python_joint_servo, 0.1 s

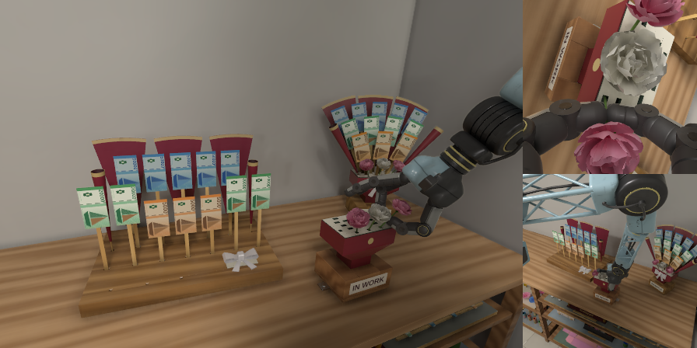R joints 76 73 32 111 32 6 -111, 552 -305 184, 45 33 -83, 84 17 52, 0, tips 0 -14 157, 30 95 176, 0 6 159, -30 94 176. Torso joints 822. Base. Camera 188 232 490, 82 -47 -33, -49 -87 3
arm.servo_j([1.319, 1.275, 0.556, 1.944, 0.554, 0.100, -1.933])
arm.gripper.move(0.000)
arm.move_thumb(0.000, -0.014, 0.157)
arm.move_index(0.030, 0.095, 0.176)
arm.move_middle(0.000, 0.006, 0.159)
arm.move_ring(-0.030, 0.094, 0.176)
torso.move(0.822)
base.move(0.000, 0.000, 0.000)

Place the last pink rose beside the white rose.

arm.servo_j([1.315, 1.292, 0.560, 1.936, 0.552, 0.091, -1.934])
arm.move_thumb(0.000, -0.006, 0.153)
arm.move_index(0.030, 0.094, 0.176)
arm.move_middle(0.000, -0.010, 0.150)
